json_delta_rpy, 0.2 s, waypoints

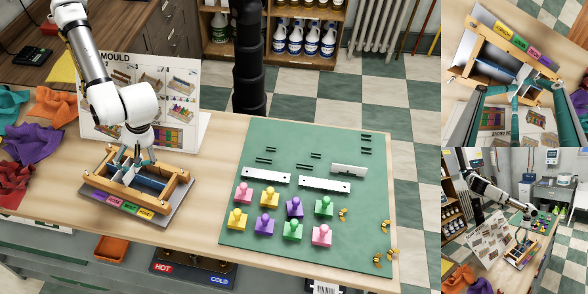R 227 -679 91, -27 -12 -96, -87 -40 29, 24, tips 0 3 196, 21 14 200, -21 14 200. Base. Camera 899 -878 914, -51 39 -76, 66 75 -6

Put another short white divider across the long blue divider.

{"arm": {"position": {"x": 0.3, "y": -0.1, "z": -7.5}, "rotation": {"roll": -0.5, "pitch": 0.1, "yaw": 0.0}, "thumb": {"thumb_x": 0.0, "thumb_y": 13.0, "thumb_z": -5.3}, "index": {"index_x": -3.8, "index_y": -12.6, "index_z": -2.3}, "middle": {"middle_x": 3.7, "middle_y": -12.7, "middle_z": -2.6}}, "base": {"forward": -0.1, "left": 0.0, "turn_left": 0.0}}
